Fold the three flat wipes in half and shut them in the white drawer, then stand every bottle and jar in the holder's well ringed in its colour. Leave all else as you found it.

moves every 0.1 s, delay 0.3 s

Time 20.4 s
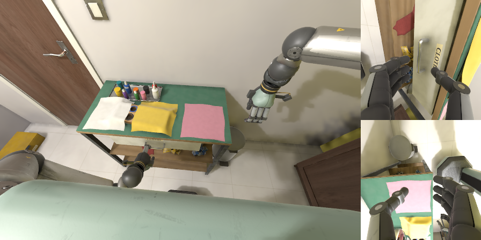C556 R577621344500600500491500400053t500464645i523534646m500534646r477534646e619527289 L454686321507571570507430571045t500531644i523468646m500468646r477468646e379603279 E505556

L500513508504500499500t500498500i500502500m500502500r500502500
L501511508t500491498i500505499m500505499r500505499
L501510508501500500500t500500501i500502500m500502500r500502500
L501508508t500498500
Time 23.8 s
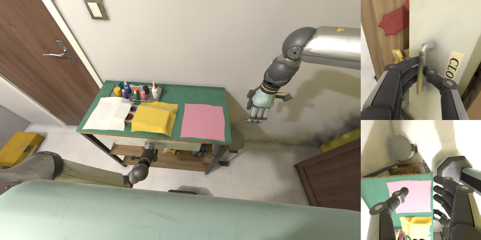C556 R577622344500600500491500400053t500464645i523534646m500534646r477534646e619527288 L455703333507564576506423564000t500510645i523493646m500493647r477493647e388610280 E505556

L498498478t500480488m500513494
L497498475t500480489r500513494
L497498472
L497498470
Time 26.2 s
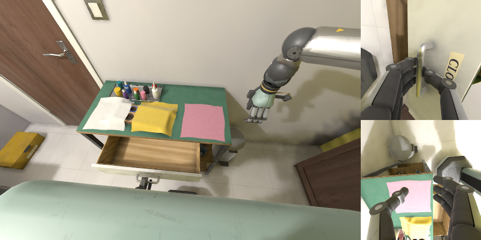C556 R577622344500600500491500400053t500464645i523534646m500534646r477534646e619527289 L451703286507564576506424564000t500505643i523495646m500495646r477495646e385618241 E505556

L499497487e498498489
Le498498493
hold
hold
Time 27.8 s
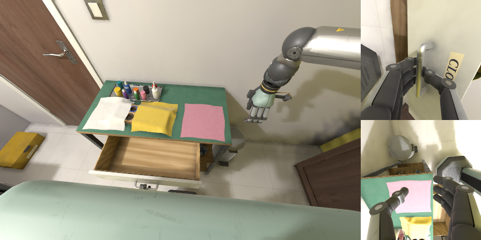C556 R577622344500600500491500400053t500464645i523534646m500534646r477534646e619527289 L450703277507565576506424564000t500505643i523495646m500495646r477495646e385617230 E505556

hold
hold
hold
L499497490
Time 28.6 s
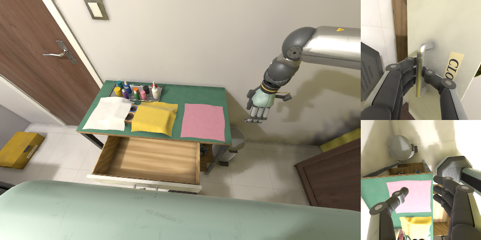C556 R577621344500600500491500400053t500464645i523534646m500534646r477534646e619527289 L450703272507564576506423564000t500505643i523495646m500495646r477495646e385616226 E505556

L499497492
hold
hold
L499497490
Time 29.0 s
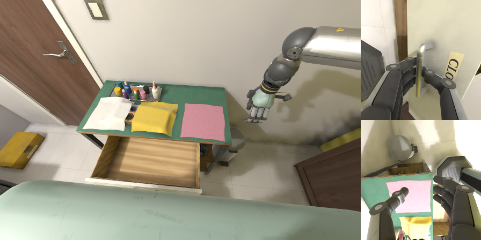C556 R577621345500600500491500400053t500464645i523534646m500534646r477534646e619527290 L450703269507564576506423564000t500505643i523495646m500495646r477495646e385615222 E505556

L499497486e500496489
L499497483e500495486
L499497484e500495488
Le500496492
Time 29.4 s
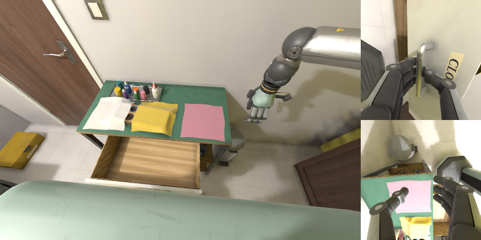C556 R577622344500600500491500400053t500464645i523534646m500534646r477534646e619527289 L449703267507564576506423564000t500505643i523495646m500495646r477495646e385615221 E505556

hold
hold
Lt500487493i500509496m500510496r500509496
Lt500495498i500503499m500503499r500503499
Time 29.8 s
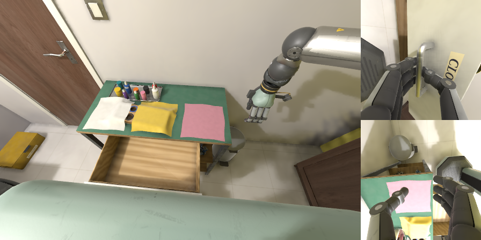C556 R577622345500600500491500400053t500464645i523534646m500534646r477534646e619528290 L449703264507564576506423564000t500505643i523495646m500495646r477495646e386613217 E505556

Lt500501500i500499500m500500499r500499500e499497495
Lm500500499
L500498496t500500499i500500499m500500499r500500499
Lt500500499i500500499m500500499r500500499
Lt500502499i500498499m500498499r500498499
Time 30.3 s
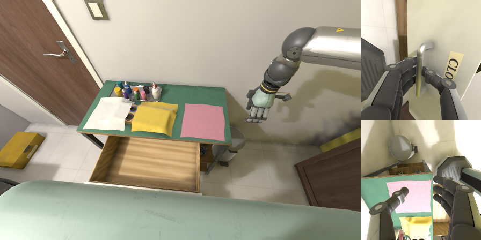C556 R577622345500600500491500400053t500464645i523534646m500534646r477534646e619528290 L449703264507564576506424564000t500507644i523493647m500492647r477493647e386613216 E505556

Lt500506499i500494499m500494499r500494499
Lt500508500i500494499m500493499r500493499
Lt500509501i500494500m500494500r500493500
Lt500506502m500497501r500496501
Lt500506501i500495501m500496501r500496501
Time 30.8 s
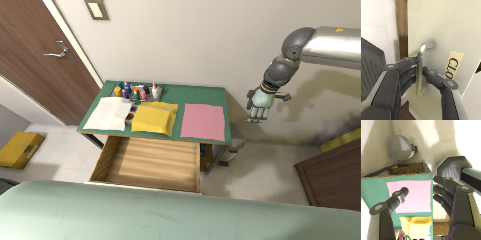C556 R577622345500600500491500400053t500464645i523534646m500534646r477534646e619528290 L449703264507565576506424564005t500511644i523488646m500488646r477489646e385613216 E505556

L500499501i500497501e500498495
L500499502t500506500i500494501m500494500r500494500
Lt500508500i500492500m500492500r500492500
Lt500508500i500492500m500492500r500492500
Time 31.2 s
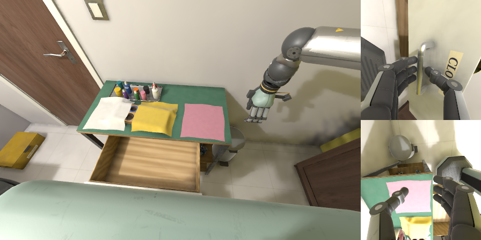C556 R577622345500600500491500400053t500464645i523534646m500534646r477534646e619528290 L449703264507565576506424564016t500518645i523484646m500484647r477484646e385613216 E505556

Li500495500
Lt500505500
hold
Lt500505501
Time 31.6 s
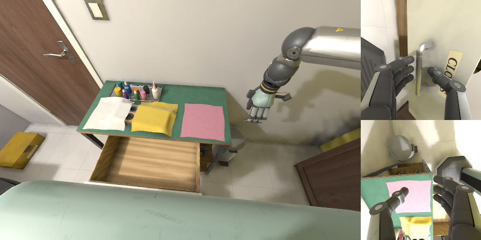C556 R577622345500600500491500400053t500464645i523534646m500534646r477534646e619528290 L449702264507565576506424564032t500525645i523475647m500475647r477475647e385612215 E505556

Lt500505501
Lt500506501
hold
Lt500506501
Lt500506502
L500499500t500507502i500499500
L499497497t500508502
L499495493501500500500m500499500r500499500e499495491
L499493489t500507501i500499500e499493488
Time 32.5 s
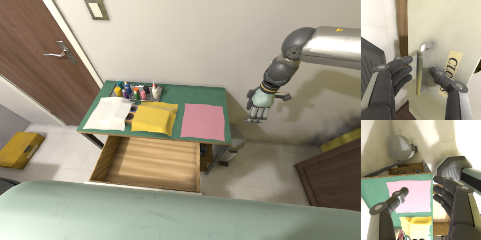C556 R577621345500600500491500400053t500464645i523534646m500534646r477534646e619528290 L449702264507565576506424565035t500527644i523474647m500473647r477474647e385612215 E505556

L499491486t500502500i500499500e499492487
L499490488t500497499r500499500e498491488
L499489491e497491489
L500487495500500498500e495490491
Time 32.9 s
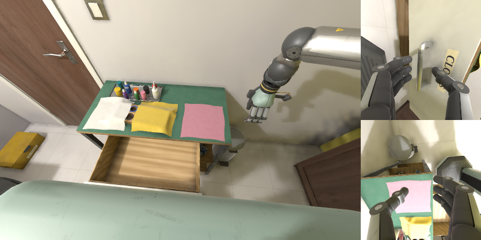C556 R577622345500600500491500400053t500464645i523534646m500534646r477534646e619528290 L449700261507564576506423564043t500534646i523473647m500473647r477473647e385610212 E505556

L500484499501499496500e493489494
L500481500502497493500
L500480500502496490500t500499500
L501478500502496487500
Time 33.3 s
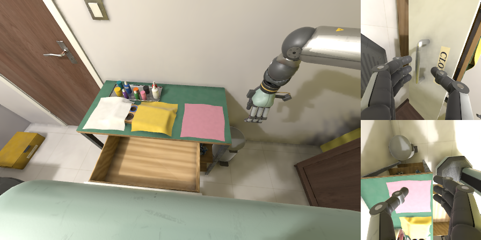C556 R577621345500600500491500400053t500464645i523534646m500534646r477534646e619528290 L449694258509564576504423564040t500531645i523473647m500473647r477472647e383605207 E505556

L501477501502495486500
L501477501502495487500
L502477501502496487500
L503476503503497488500
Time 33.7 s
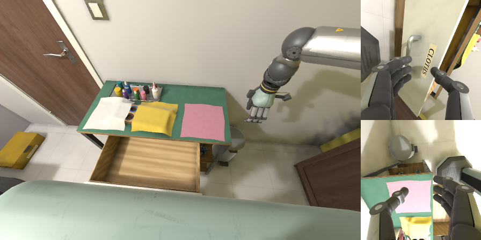C556 R577622345500600500491500400053t500464645i523534646m500534646r477534646e619528290 L449684258514560579486423562040t500530645i523473647m500473647r477472647e378600207 E505556

L504476505503497488500
L505476507502497487500
L506474510502497487500
L507475513502497487500
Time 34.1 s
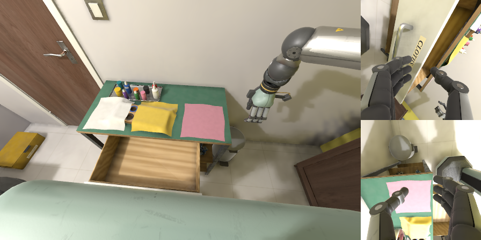C556 R577621345500600500491500400053t500464645i523534646m500534646r477534646e619528290 L451674260520554581468425558040t500530645i523473647m500473647r477472647e374596209 E505556

L508477514502498488500
L508479516501499490500
L507482518501499492500
L508485522501499494500
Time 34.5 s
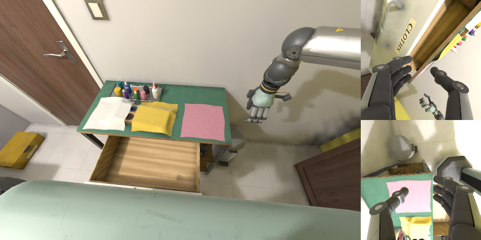C556 R577621345500600500491500400053t500464645i523534646m500534646r477534646e619528290 L453665265526549583453431555040t500530645i523473647m500473647r477472647e371593211 E505556

L509487527500500495500
L510488533500500496500
L510489538500500496500
L511490540500500497500e500512520
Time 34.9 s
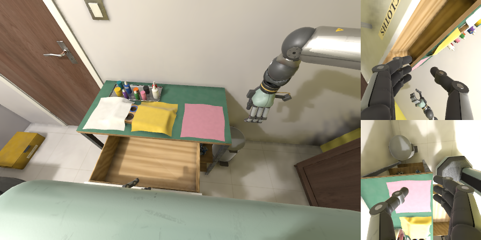C556 R577621345500600500491500400053t500464645i523534646m500534646r477534646e619528290 L457657274530545584445436554040t500530645i523473647m500473647r477472647e369593215 E505556

L510491537500501498500
L508492531500500498500
L506494523500500498500
L503497512
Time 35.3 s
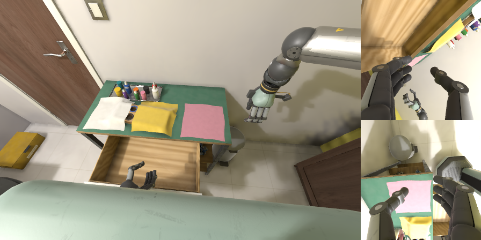C556 R577622345500600500491500400053t500464645i523534646m500534646r477534646e619528290 L462652293532544584442439554040t500530645i523473647m500473647r477472647e369598223 E505556

hold
hold
L500499499
hold
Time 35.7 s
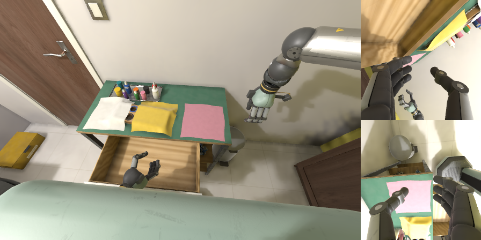C556 R577622345500600500491500400053t500464645i523534646m500534646r477534646e619528290 L464651299533543584441440554040t500530645i523473647m500473647r477472647e370600226 E505556

L501499500
L503499501500501499500
L507498502500502497500
L512497503500503496500
L516497505501504495500
L519496507501504494500e502507513
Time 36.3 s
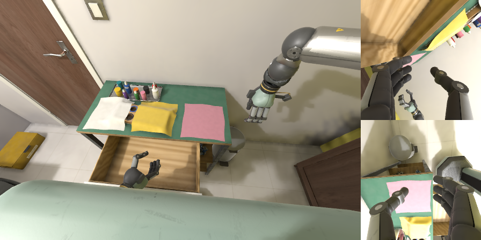C556 R577622345500600500491500400053t500464645i523534646m500534646r477534646e619528290 L465651300534543584441441555040t500530645i523473647m500473647r477472647e370600227 E505556

L523495508500505493500e503509516
L526494507500507492500e503508516
L529493508500508492500e503508518
L531492508500509492500e504508521
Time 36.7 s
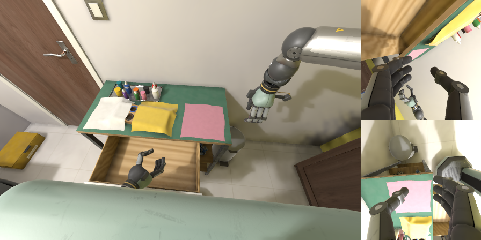C556 R577622345500600500491500400053t500464645i523534646m500534646r477534646e619528290 L471650302541540582439445557040t500530645i523473647m500473647r477472647e371602230 E505556

L532492507499510491500e504507523
L534491507499511491500e504507526
L535491506498512492500e505506529
L534492505498513493500e505504531
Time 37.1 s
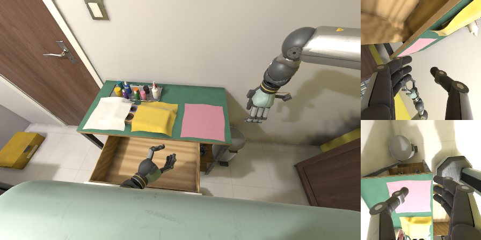C556 R577621345500600500491500400053t500464645i523534646m500534646r477534646e619528290 L486646307556533576440453565040t500530645i523473647m500473647r477472647e373607240 E505556

L533492504498513495500e506503532
L533493503497514496500e507502535
L531494502496514497500e507500536
L527496502496513499500e507497537
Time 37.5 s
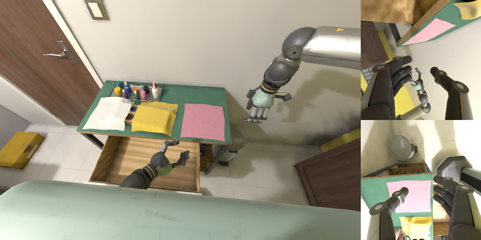C556 R577621345500600500491500400053t500464645i523534646m500534646r477534646e619527290 L499643309570528565446461575040t500530645i523473647m500473647r477472647e375609249 E505556

L524497502496513501500e507494539
L521499503496513503500e507492539
L517501504496512505500e508489539
L513503506496511507500e508486539
